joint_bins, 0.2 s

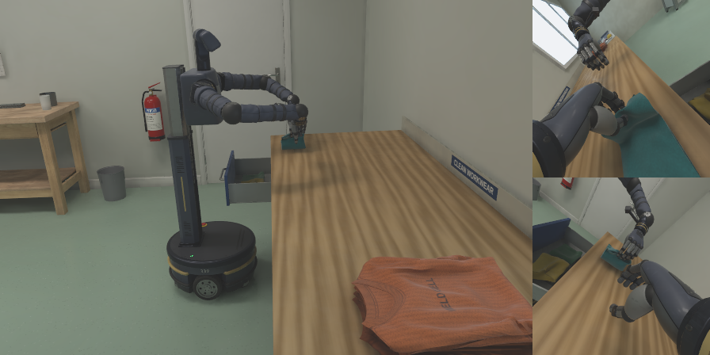R joints 76 60 -82 85 135 -69 -79, 516 -235 935, -1 27 -96, -3 96 27, 46, tips 15 16 124, 21 77 125, 4 77 125, -13 78 121, -28 80 109. L joints 82 36 -99 94 123 -35 -53, 504 0 888, 1 -26 -97, -3 96 -26, 4, tips 16 -41 122, 21 -60 125, 4 -60 125, -12 -55 122, -28 -57 109. Torso joints 664. Base. Camera 480 -2319 1490, -5 94 -34, 100 4 -4

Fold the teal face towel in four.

128 128 128 128 128 128 128 121 128 128 128 128 128 128 128 128 128 128 128 128 128 128 128 128 128 128 128 128 128 128 0 128 128 128 128 128 128 128 128 128 128 128 128 128 128 128 128 128 128 128
